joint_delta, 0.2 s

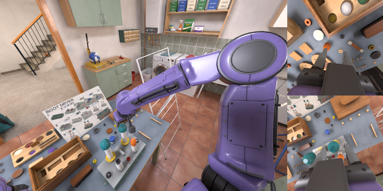R joints 157 19 30 120 -46 -44 66, 489 -126 303, 38 5 -92, 13 -99 0, 61. L joints 115 73 43 115 -71 -78 40, 425 345 108, 0 -1 -100, -37 -93 1, 51. Torso joints 812. Base. Camera 124 -43 743, 69 -41 -59, -50 -86 0

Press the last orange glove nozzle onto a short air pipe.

R539594485475663305430500 L483539481470465528436500 B500500500
